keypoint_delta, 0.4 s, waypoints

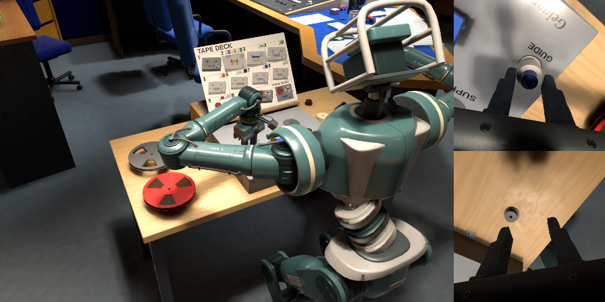R 588 661 1246, 0 100 0, 94 0 -34, 44. L 64 722 994, 0 100 0, -68 0 -74, 32. Base. Camera 838, -1 59 81, 100 2 0

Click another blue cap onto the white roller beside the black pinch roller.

R500500500 L492475508497500492505500506 B500500500
